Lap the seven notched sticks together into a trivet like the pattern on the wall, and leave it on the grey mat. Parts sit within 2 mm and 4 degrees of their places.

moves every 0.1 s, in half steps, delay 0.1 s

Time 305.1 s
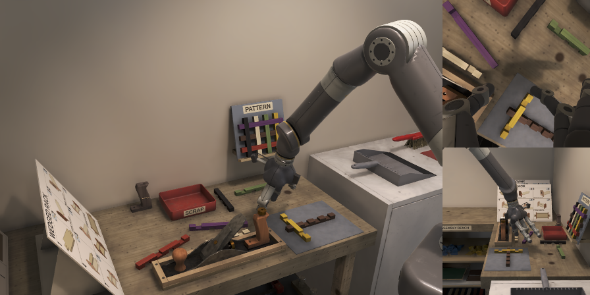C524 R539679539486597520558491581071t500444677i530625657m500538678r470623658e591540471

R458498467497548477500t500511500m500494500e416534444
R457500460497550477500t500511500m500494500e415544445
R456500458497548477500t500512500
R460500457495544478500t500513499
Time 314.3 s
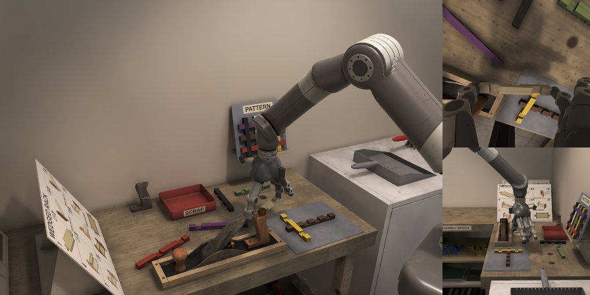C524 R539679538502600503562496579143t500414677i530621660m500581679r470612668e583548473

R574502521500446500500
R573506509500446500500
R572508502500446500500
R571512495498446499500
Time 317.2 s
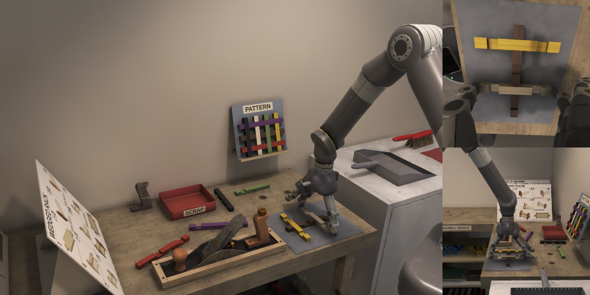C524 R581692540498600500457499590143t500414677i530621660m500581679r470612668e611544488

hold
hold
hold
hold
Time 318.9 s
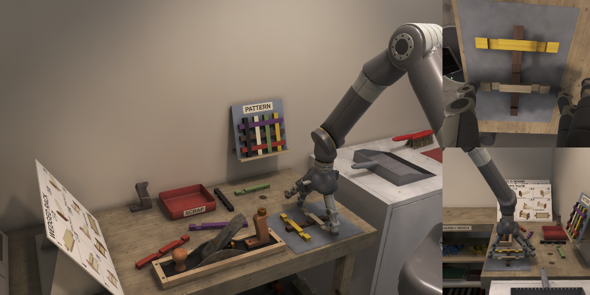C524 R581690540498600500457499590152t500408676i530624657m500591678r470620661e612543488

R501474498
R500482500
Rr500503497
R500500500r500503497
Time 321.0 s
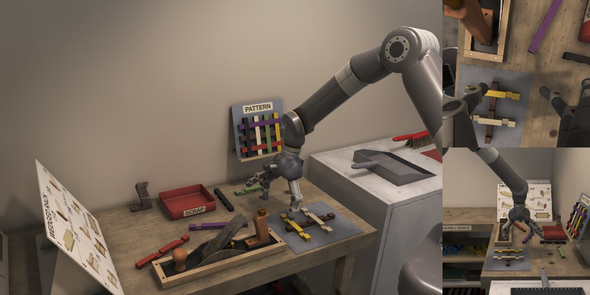C524 R544679539481598491447497585103t500431676i530624657m500557678r470623658e608547490

R403498482492492516500t500509500m500488500e484536526
R403498477493492515500t500510500m500488500e480536524
R404498474491492514500t500510500m500488500
R407500468491492514500t500510500m500488500
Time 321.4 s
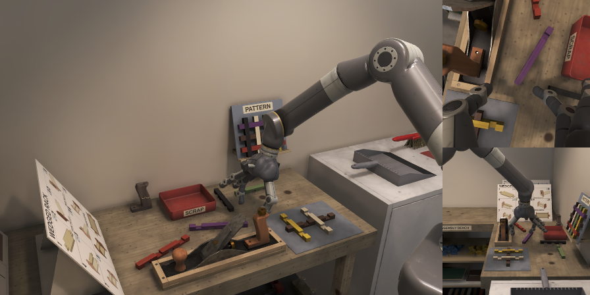C524 R522679535471594484442496581079t500441676i530624657m500543678r470623658e603555495

R408502466491494514500t500510500m500488500
R409500463491494514500t500512500m500495500
R410502461491494514500t500512500m500495500
R410502456491494514500t500512500
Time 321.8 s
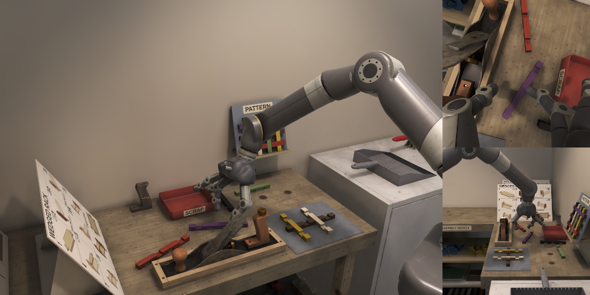C524 R501679527464590475437496578054t500452676i530624657m500529678r470623658e595563498

R414504454490494513500t500512500m500497500
R415504450490494513500t500512500
R417506446490496513500t500504499i500499501m500491498r500500499
R421508446490496513500t500503500i500501500m500499500r500501498
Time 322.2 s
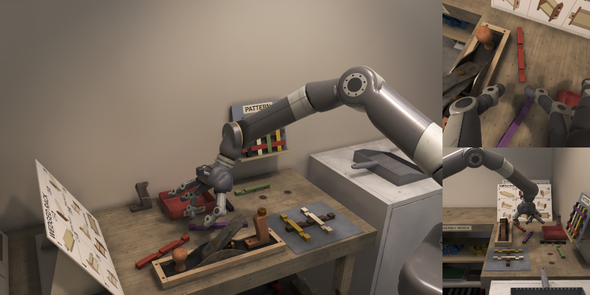C524 R481680516458584467434496575037t500466676i530624657m500526678r470623658e587573499

R429512448492496512500t500504499i500500501m500495499r500501499
R439514452492496512500t500510497i500495504m500489496r500500499
R449518457491498509500t500501500i500500499m500501500r500505496
R465522471495498506500t500500501i500502498m500507502
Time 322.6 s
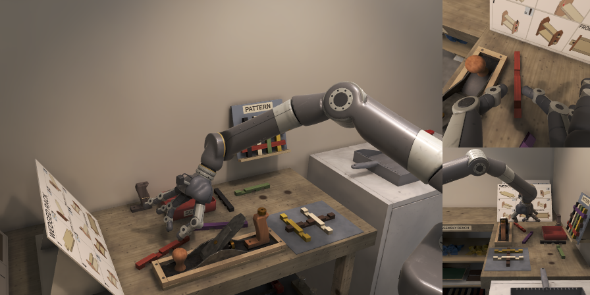C524 R465682504452578459431496573024t500472675i530622659m500519676r470619662e578583498

R478526481r500505496
R489520491498500504500r500504496
R497510497
Rr500502498
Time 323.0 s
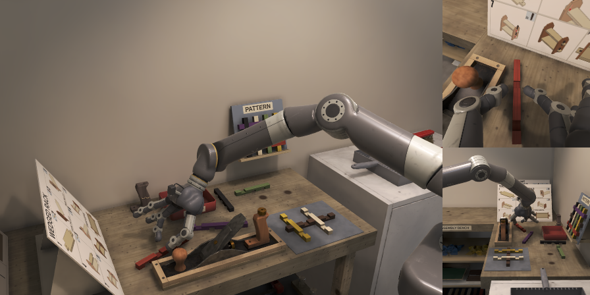C524 R459687499450575456431496572030t500472676i530624657m500525678r470623659e575590497

hold
hold
hold
R500516504
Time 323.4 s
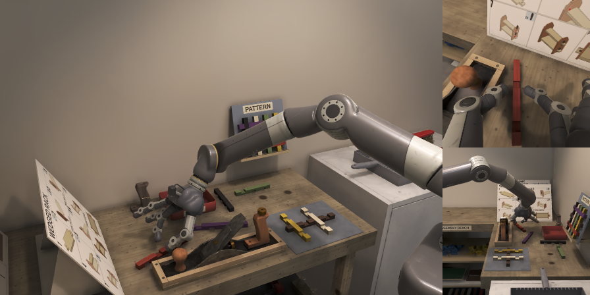C524 R459687500450575456431496572030t500472676i530624657m500526678r470625657e575590497

R498532508
R497536505
R498526504500502500500
R502514501
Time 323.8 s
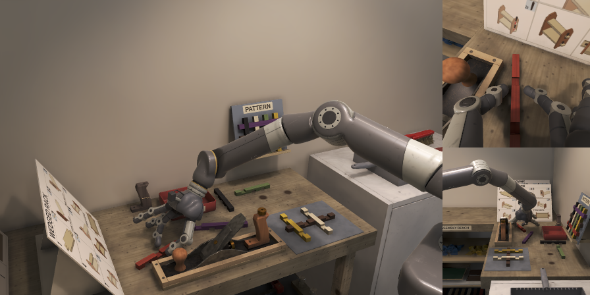C524 R459693501450575456431496572030t500472676i530624657m500526678r470625657e574594498

hold
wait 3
Rt500504500m500495500
hold
Rt500505500m500495500
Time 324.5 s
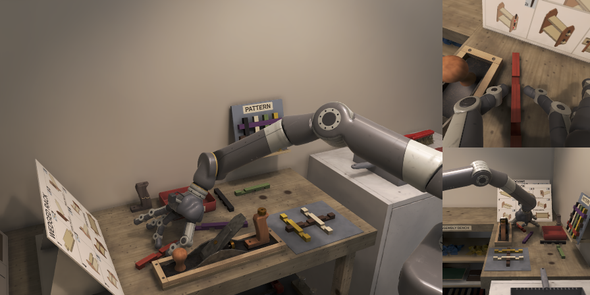C524 R459694501450575456431496573029t500472676i530624657m500525678r470625657e574595498

Rt500505500m500495500
Rt500505500m500495500
Rt500505500m500495500
Rt500505500m500495500
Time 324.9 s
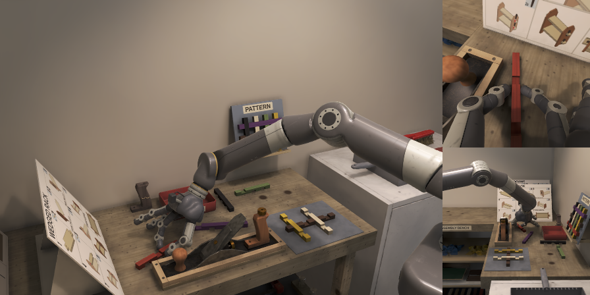C524 R459694501450575456431496573018t500477676i530624657m500518678r470625657e574595498

Rt500501500m500499500
Rt500507497i500497503m500488495r500497503
Rt500515494i500494505m500477489r500493506
Rt500520491i500493506m500470485r500493506
Ri500492506m500472486r500492506
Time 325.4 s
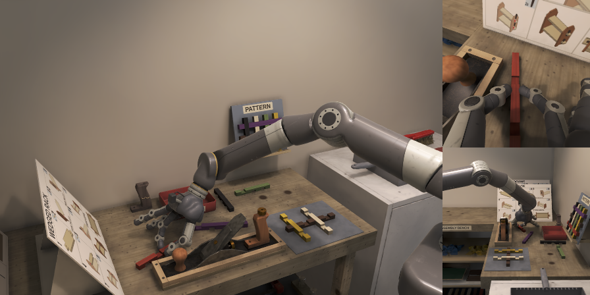C524 R459694501450575456431496573013t500479676i530622659m500515678r470622659e574595498

Rt500520492i500492506m500472486r500492506
Ri500492506r500492506
Ri500492505r500492505
Rt500519492i500492505r500492505
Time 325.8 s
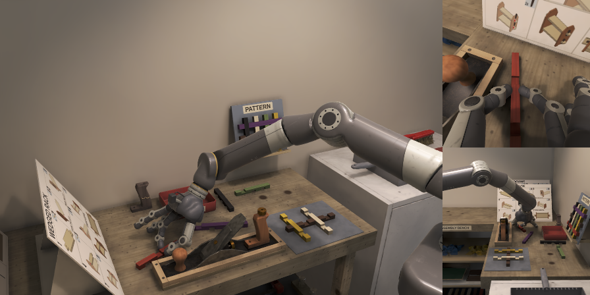C524 R459694501450575457431496573011t500480675i530612667m500515678r470614665e574595498

Ri500492505r500492505
Ri500492505r500492505
Ri500492504r500492505
Ri500512493r500511492
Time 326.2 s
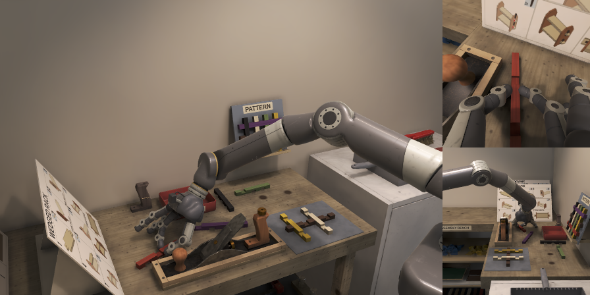C524 R459694501449575457431495573011t500480675i530602673m500515678r470611668e574595498

Ri500512493r500511492
Ri500512493r500511492
Ri500508494r500509492
Ri500508494
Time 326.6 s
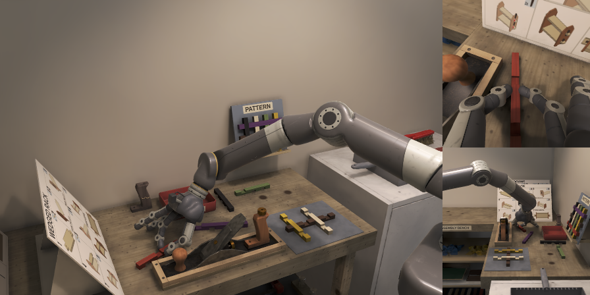C524 R459694501449575457431495573011t500480675i530612668m500515678r470620661e574595498

Ri500507494
Ri500506495r500501499
hold
hold
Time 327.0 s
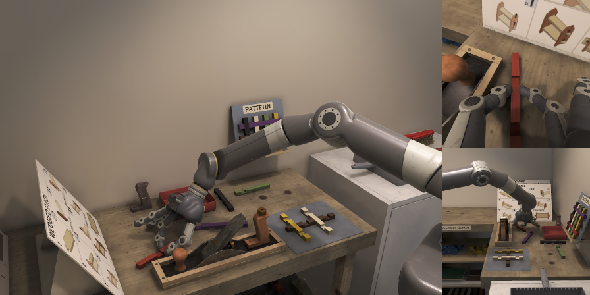C524 R459694501450575457431496573011t500480675i530619662m500515678r470626655e574595498

hold
R501482503
R507460510500502500500
R520444529502506501500
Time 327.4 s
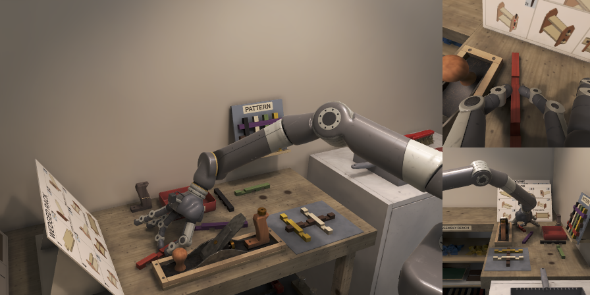C524 R459693501450575456431496573011t500480675i530623659m500515678r470626655e574594498

R535444543500508500500
R555454554500508500500
R572466555500508500500
R582478551500508500500
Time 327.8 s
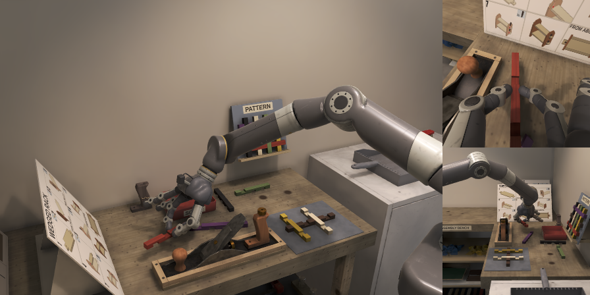C524 R466682510447575460436495576011t500480675i530623659m500515678r470626655e582583501

R589486545500508500500
R592492538498506499500
R593494536498506499500
R592498536498506499500e574476516
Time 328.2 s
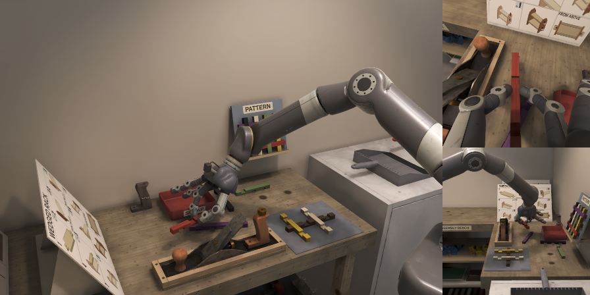C524 R486678520444575464441495580011t500480675i530623659m500515678r470626655e598574506

R594502535498506499500e575480515
R595502533498506499500e570480510
R595502533498506499500e567482507
R593502532501506498500e566484504
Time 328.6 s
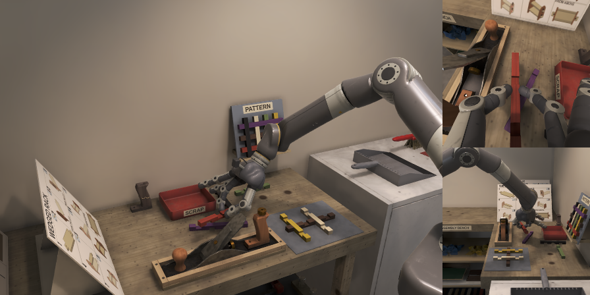C524 R507678528442575466445495584011t500480675i530623659m500515678r470626655e615568509

R595504533501506498500e565486502
R596504531498506499500
R594504530498506499500
R595506528498506499500
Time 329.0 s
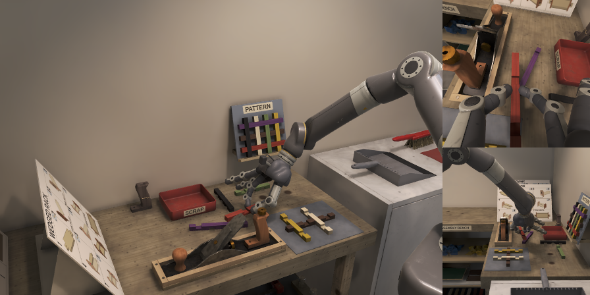C524 R529679535441575470450495586011t500480675i530623659m500515678r470626655e631565509

R595508528498506499500
R595508528500508500500
R595510528500508500500
R588512525500506500500
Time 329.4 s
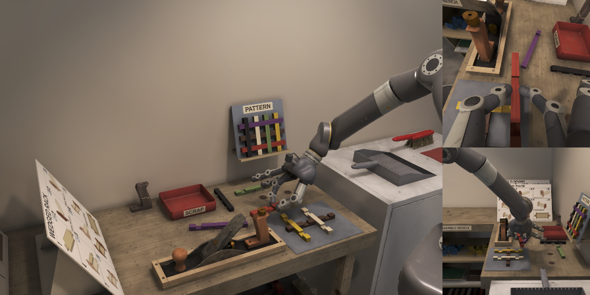C524 R550680542439575473455496589011t500480675i530623659m500515678r470626655e645563508

R579516521498506499500
R565518517
R551520513501504498500
R532524508
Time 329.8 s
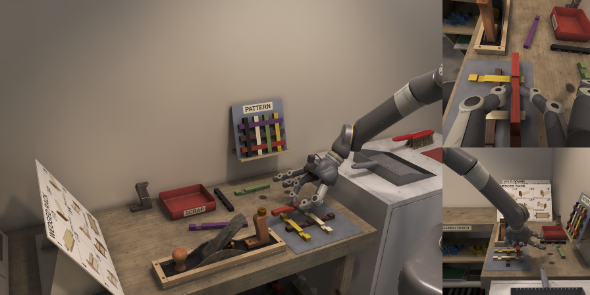C524 R568684546438574475459496591011t500480675i530623659m500515678r470626655e655564507

R518524504
R507514503
R502504501
hold
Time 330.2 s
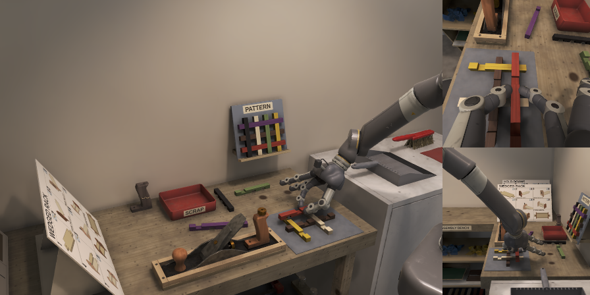C524 R573688548438575477460496592011t500480675i530623659m500515678r470626655e657567508

hold
hold
R500500500
R500504500
R500508500499502502500
